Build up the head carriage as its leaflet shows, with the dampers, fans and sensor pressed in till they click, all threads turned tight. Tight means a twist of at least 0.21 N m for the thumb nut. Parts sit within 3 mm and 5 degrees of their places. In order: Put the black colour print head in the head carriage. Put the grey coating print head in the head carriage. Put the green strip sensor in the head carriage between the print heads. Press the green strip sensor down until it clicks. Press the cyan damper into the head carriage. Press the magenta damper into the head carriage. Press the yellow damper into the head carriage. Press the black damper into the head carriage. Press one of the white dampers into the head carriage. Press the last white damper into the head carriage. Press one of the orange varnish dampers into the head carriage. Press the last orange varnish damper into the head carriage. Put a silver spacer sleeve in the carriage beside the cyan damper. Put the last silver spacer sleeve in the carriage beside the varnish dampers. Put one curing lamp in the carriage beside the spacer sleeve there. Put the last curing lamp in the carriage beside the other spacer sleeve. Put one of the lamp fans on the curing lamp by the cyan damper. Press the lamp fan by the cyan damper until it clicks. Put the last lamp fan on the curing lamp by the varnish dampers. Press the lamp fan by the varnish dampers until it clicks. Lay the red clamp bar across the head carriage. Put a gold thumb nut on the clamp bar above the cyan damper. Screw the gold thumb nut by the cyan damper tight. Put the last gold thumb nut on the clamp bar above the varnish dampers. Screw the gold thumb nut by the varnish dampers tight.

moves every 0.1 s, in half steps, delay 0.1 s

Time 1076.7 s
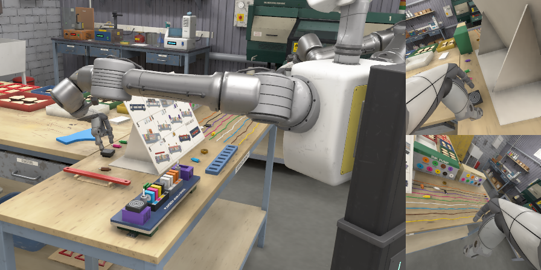C518 R584589668500600500453500588043t512510634i517592635m507547580r489544571e684523632 L420626596533594494482500402036t513485634i517413635m507453580r489457572e447553509

L500510502
L500500498
hold
Lt500499500i500501500
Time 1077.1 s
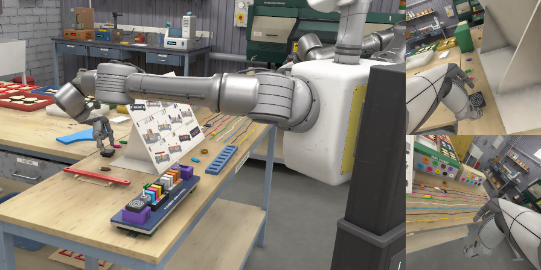C518 R584589667500600500453500588043t512510634i517592635m507547580r489544571e684523632 L420628597532595495483500402036t513485634i517413635m507453580r489457572e447554510

L500506498500498500500t501496500i500504500
L498514496t501495500i500505500
L498520496500498500500i500505500
L500518496t501497500i500505500
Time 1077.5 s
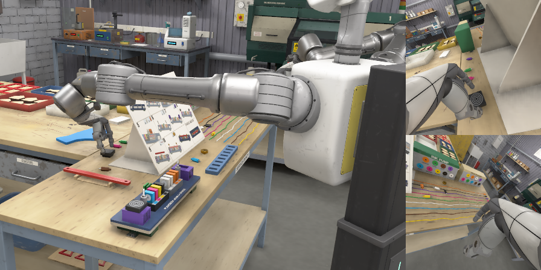C518 R584589667500600500453500588043t512510634i517592635m507547580r489544571e684523632 L420630597532594495483500401030t513481634i517417635m507453580r489457572e448556511

L502512496t501497500i500505500
Li500505500
Lt501496500i500505500
Lt501496500i500505500
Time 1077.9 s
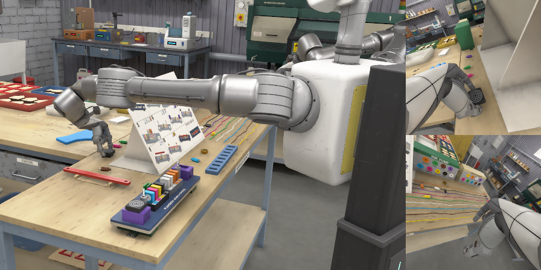C518 R584589667500600500453500588043t512510634i517592635m507547580r489544571e684523632 L420632597532594495484500401024t514478634i517423635m507453580r489457572e448557511

Lt500499500i499500500
Lt500493499i500507499m500500499r500500499
Lt501485497i502515496m500500497r500500497
Lt502477494i504523493m500500496
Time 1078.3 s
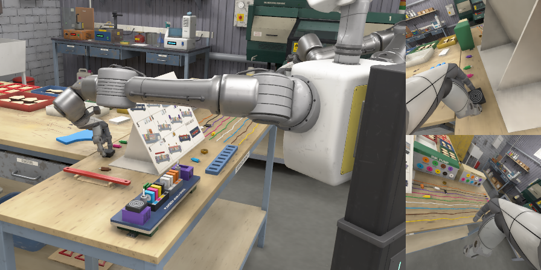C518 R584589667500600500453500588043t512510634i517592635m507547580r489544571e684523632 L420632597532595495484500401021t514477634i516425636m507453579r489457570e448557511

Lt501477494i503522493r500500497
Lt502476494i503523493m500500497r500500497
Lt502477494i502523493m500500497r500500497
Lt502476494m500500497r500500497
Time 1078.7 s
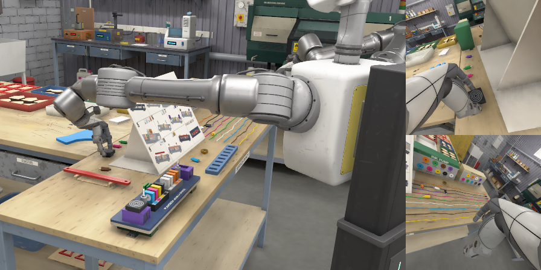C518 R584589667500600500453500588043t512510634i517592635m507547580r489544571e684523632 L420632597532595495484500401020t514476634i517426635m507453575r489457566e448557511

Lt502476494m500500497r500499497
Lt502476494m500500497r500499497
Lt502476493m500500497r500499497
Lt502476493m500500497r500499497
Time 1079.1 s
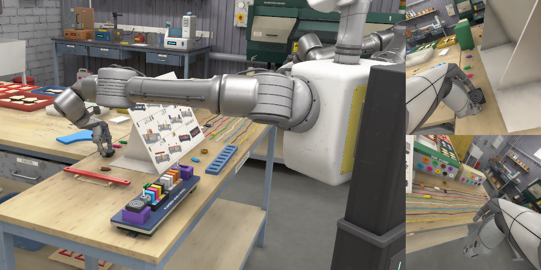C518 R584589667500600500453500588043t512510634i517592635m507547580r489544571e684523632 L419632597532595495484500401020t514476634i516426635m507453571r489456563e448557511

Lt502476493m500499497
Lt501477494r500499499
L502494496t501477494r500498499
L502484492t501477494m500499499
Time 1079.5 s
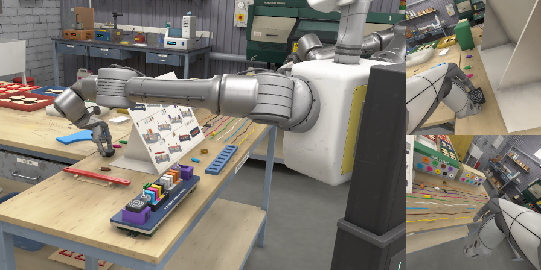C518 R584589667500600500453500588043t512510634i517592635m507547580r489544571e684523632 L420632597532595495484500401021t514476634i516426635m507452568r489454561e448557511

L501472482t501477494
L500464462500504500500t501477494e491472472
Re494494504 L501462438500512500500t501477494e490470459
L503456414500528500500t501477494e490474455
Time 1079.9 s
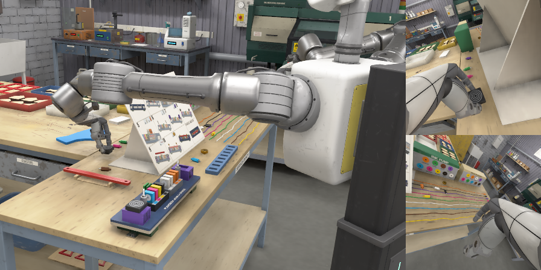C518 R584589667500600500453500588043t512510634i517592635m507547580r489544571e684522632 L419626590532595494480500402021t514476634i516426635m507451568r489453560e446551503

L504452396500542500500t501477494
L506448388500552500500t501477494
L510450384498556498500t501477494
L518448385498558498500t501477494e498478462
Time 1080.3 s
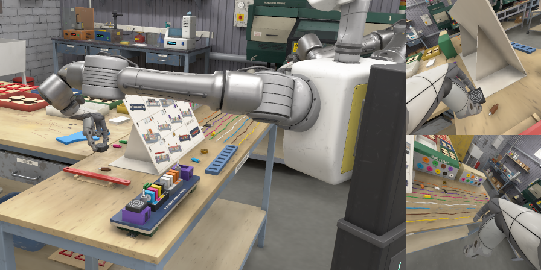C518 R584589667500600500453500588043t512510634i517592635m507547580r489544571e684522632 L420616567527595484449500414021t514476634i516426635m507451568r489453560e444546491

L528450387498558498500t501477494e500474456
L544448392498560498500t501477494e503470450
L559448399498560498500t501477494e505466446
L581450416498560498500t501477494e509464446
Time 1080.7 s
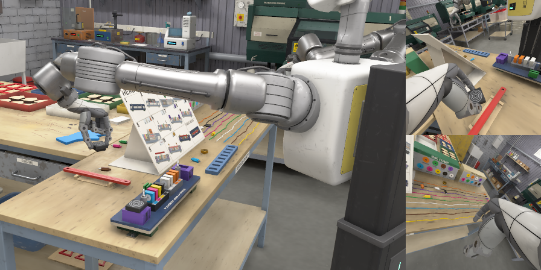C518 R583589667500600500453500588043t512510634i517592635m507547580r489544571e684522632 L428606544518595474418500442021t514476634i516426635m507451568r489453560e445539477

L600456435498558498500t500477494e508470456
L614462460496558498500t500477494e507476476
L625470481496558498500t500477494e504480496
L628480499498558498500t500477494e499488520
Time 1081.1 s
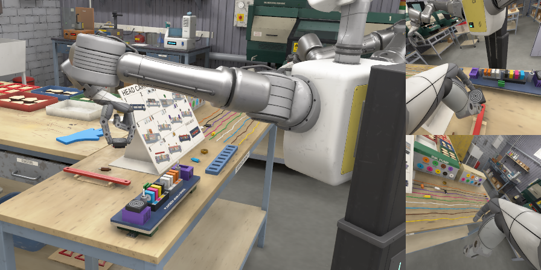C518 R584589667500600500453500588043t512510634i517592635m507547580r489544571e684522632 L450598535505595468402499480021t514476634i516426635m507451568r489453560e447533470

L630492511498558498500t500477494e496496542
L629504519498556498500t500477494e493504564
L627518523500552498500t500477494e492512576
L615538524500536498500t500477494e492524576
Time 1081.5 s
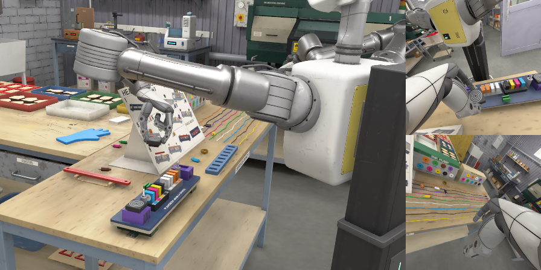C518 R584589667500600500453500588043t512510634i517592635m507547580r489544571e684522632 L475599538492594468402499520021t514476634i516426635m507451568r489453560e446532480

L595556521500520498500t500477494e494532570
L563562513t500477494e495536550
L532558506t500477494e496534530
L512544501t500477494
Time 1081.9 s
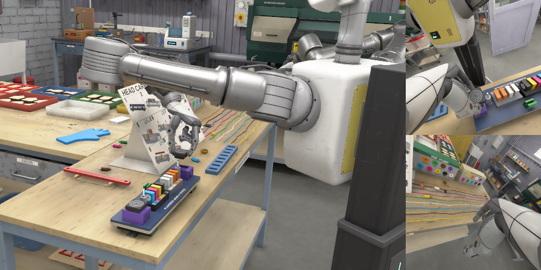C518 R584589668500600500453500588043t512510634i517592635m507547580r489544571e684522632 L489611541490594468404499529021t514476634i516426635m507451568r489453560e445539490

L506526500t499477494
L502510498t499477494
L502502498t499477494
Lt499477494
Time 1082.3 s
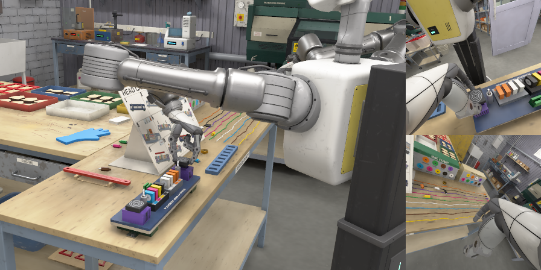C518 R584589667500600500453500588043t512510634i517592635m507547580r489544571e684522632 L490615541490594469404500529021t514476634i516426635m507451568r489453560e444541491

Lt499477494
Lt499477494
Lt499477494
L498500498t499477494
Lt499477494
Lt499477494
L500498498t499477494
Lt499477494
Lt498477494
L500500498500502498500t498477494
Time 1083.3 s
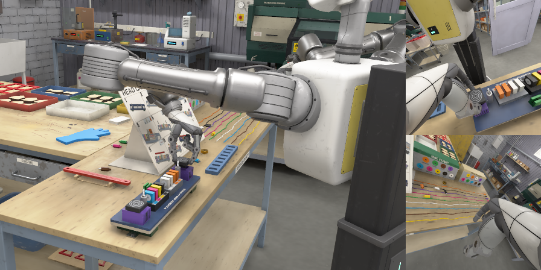C518 R584589667500600500453500588043t512510634i517592635m507547580r489544571e684522632 L490615541490595469404500529021t514476634i516426635m507451568r489453560e444541491

L500502498500504498500t498477494
L502504498500504498500t498477494
L502506498t498477494
L500508496t498477494
